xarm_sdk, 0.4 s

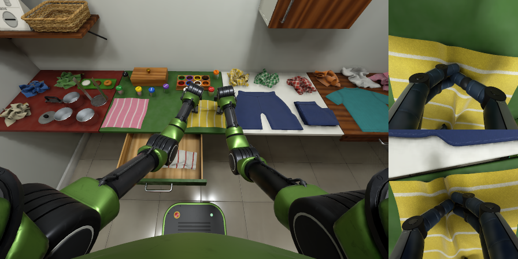R 719 -163 818, 0 0 -100, -100 10 0, 0, tips 0 -8 146, 12 5 148, -12 6 147. L 723 -3 821, -3 0 -100, 100 0 -3, 0, tips 0 4 141, 12 1 145, -12 -4 143. Base. Head 0 57. Camera 104 0 1565, 54 0 -84, 0 -100 0
right.set_servo_cartesian([718.9, -162.8, 818.3, 179.7, 0.0, -95.5])
right.set_gripper_position(0)
right.move_thumb(0.0, -7.6, 145.8)
right.move_index(11.5, 5.3, 147.6)
right.move_middle(-11.5, 5.7, 147.0)
left.set_servo_cartesian([723.0, -2.8, 820.6, -178.3, 0.1, 89.7])
left.set_gripper_position(0)
left.move_thumb(0.0, 3.9, 141.3)
left.move_index(11.5, 1.0, 144.8)
left.move_middle(-11.5, -4.5, 143.0)
base.move(0.0, 0.0, 0.0)
head.move(0.1, 57.4)

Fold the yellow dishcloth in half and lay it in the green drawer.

right.set_servo_cartesian([718.9, -162.9, 816.0, 179.7, 0.0, -95.5])
right.move_thumb(0.0, 1.9, 141.6)
right.move_index(11.5, -4.5, 143.8)
right.move_middle(-11.5, -1.9, 144.1)
left.set_servo_cartesian([724.1, -3.2, 823.6, -177.7, 0.1, 90.2])
left.set_gripper_position(2)
left.move_thumb(0.0, 8.2, 144.2)
left.move_index(11.5, -2.2, 145.7)
left.move_middle(-11.5, -7.0, 145.4)
base.move(-0.1, 0.0, 0.0)
